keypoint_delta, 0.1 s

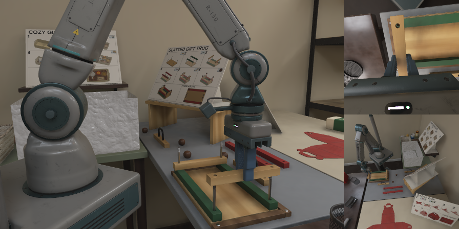R 153 243 548, 0 100 0, -29 0 96, 21. Base. Camera 350, 0 20 98, 100 2 0

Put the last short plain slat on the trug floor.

R501502504492500514504501475 B500500500
